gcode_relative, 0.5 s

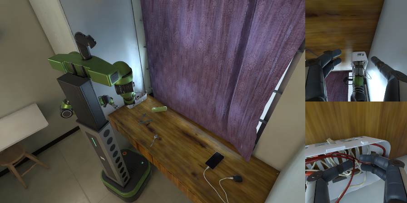R 499 177 34, -26 18 -95, -92 27 30, 14, tips 0 -15 129, 12 15 130, -12 16 130. L 304 212 141, 46 -8 -89, 37 92 10, 70, tips 0 44 144, 12 -43 145, -12 -43 145. Base. Camera -585 -914 1279, 63 45 -64, 52 -85 -9

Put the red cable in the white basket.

T1 G91 G1 X10.0 Y-3.0 Z0.9 A0.0 B0.0 C0.0 S48.6
T1 M100 (thumb) 0.0 -7.7 0.0
T1 M100 (index) 0.0 6.6 0.3
T1 M100 (middle) 0.0 3.2 1.0
T2 G91 G1 X0.0 Y0.0 Z0.0 A0.0 B0.0 C0.0 S69.9
